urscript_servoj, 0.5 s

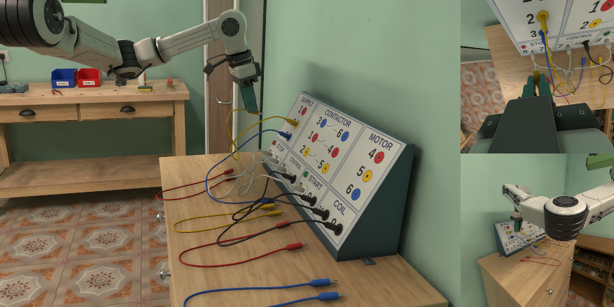R joints -70 70 71 97 -65 -96 -20, 828 190 205, 26 1 -97, 3 -100 0, 12. Torso joints 592. Base. Camera 544 -862 451, 20 92 -33, 98 -21 1
servoj([-1.2254, 1.2133, 1.2334, 1.6845, -1.1369, -1.6797, -0.3474])
rq_move(224)
set_torso([0.592])
set_base([0.000, 0.000, 0.0000])

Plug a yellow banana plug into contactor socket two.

servoj([-0.9127, 1.2718, 1.2355, 1.5110, -1.1904, -1.7786, -0.4891])
rq_move(254)
set_base([0.000, 0.000, 0.0003])
